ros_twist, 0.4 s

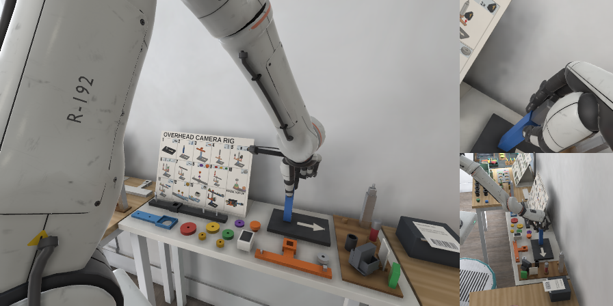R 685 36 153, 22 7 -97, 92 31 23, 21, tips 22 45 177, 34 86 178, 9 87 177, -15 61 79, -31 60 72. Camera 74 -211 481, 72 62 -31, 65 -76 1

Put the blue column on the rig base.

twist: {linear: {x: -0.001, y: 0.002, z: -0.025}, angular: {x: 0.00, y: 0.00, z: 0.00}}
gripper: {position: 0.006}
thumb: {thumb_x: 0.000, thumb_y: 0.000, thumb_z: 0.000}
index: {index_x: 0.000, index_y: 0.000, index_z: 0.000}
middle: {middle_x: 0.000, middle_y: 0.000, middle_z: 0.000}
ring: {ring_x: 0.000, ring_y: 0.000, ring_z: 0.000}
little: {little_x: 0.000, little_y: 0.000, little_z: 0.000}
